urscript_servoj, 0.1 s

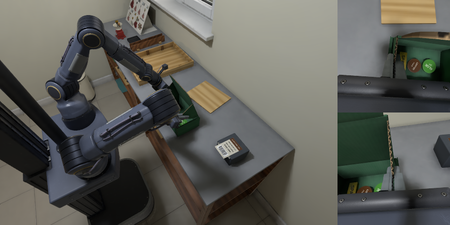R joints 3 63 16 116 22 -67 -37, 561 -96 135, 88 -1 -48, -2 -100 -2, 2. L joints -41 54 -38 105 -13 2 35, 565 104 165, 54 2 -84, 7 -100 2, 2. Torso joints 590. Base. Camera 222 -632 936, 26 58 -77, 88 -47 -6
servoj([0.0479, 1.0984, 0.2761, 2.0327, 0.3845, -1.1684, -0.6385]) # right
rq_move(250) # right
servoj([-0.7235, 0.9417, -0.6556, 1.8331, -0.2223, 0.0410, 0.6044]) # left
rq_move(249) # left
set_torso([0.590])
set_base([0.000, 0.000, 0.0000])

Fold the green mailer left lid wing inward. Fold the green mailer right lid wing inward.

servoj([0.0508, 1.2401, 0.2200, 2.0256, 0.2168, -1.4180, -0.5350]) # right
rq_move(254) # right
servoj([-0.8633, 1.0830, -0.8008, 1.9665, -0.1250, -0.2619, 0.6762]) # left
rq_move(255) # left
set_base([0.000, 0.000, 0.0002])
